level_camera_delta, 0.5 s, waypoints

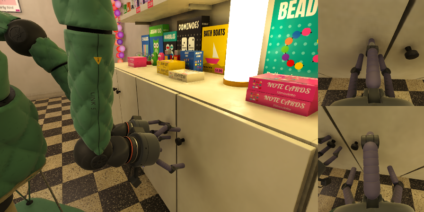R 34 298 454, 73 37 57, 68 -46 -57, 102. L 12 338 638, 85 28 45, 53 -48 -70, 47. Camera 490, -1 34 94, 100 4 0

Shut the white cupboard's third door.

R500500500 L480495490500500500517
